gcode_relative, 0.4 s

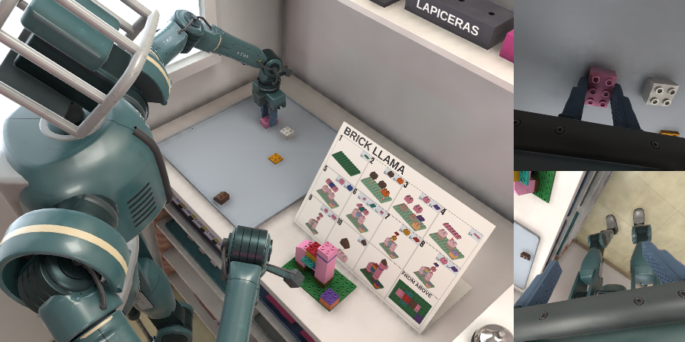R 298 -77 214, -7 26 -96, -5 -96 -26, 110. L 332 655 25, 1 1 -100, 60 -80 0, 31. Base. Camera 347 -661 1120, -3 70 -71, 100 3 -1

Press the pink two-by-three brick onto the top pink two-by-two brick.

T2 G91 G1 X0.1 Y-1.0 Z13.0 A0.0 B0.0 C0.0 S0.6
